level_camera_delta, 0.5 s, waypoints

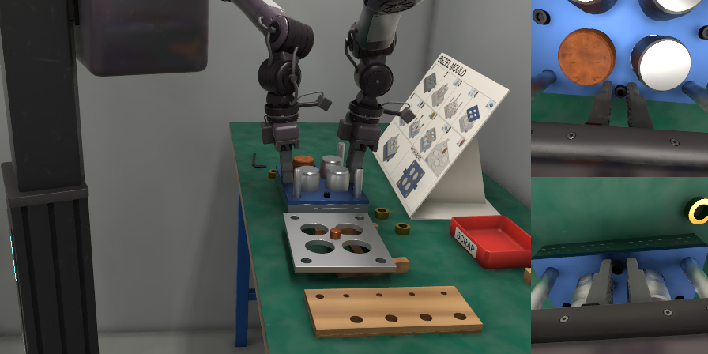R 196 434 1159, -12 99 -1, 11 0 -99, 16. L 61 436 1148, 12 99 1, 10 0 -99, 16. Base. Camera 488, 1 36 93, 100 -4 0

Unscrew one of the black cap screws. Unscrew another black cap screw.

R504499500499545500499 L498497502500559500499 B500500500
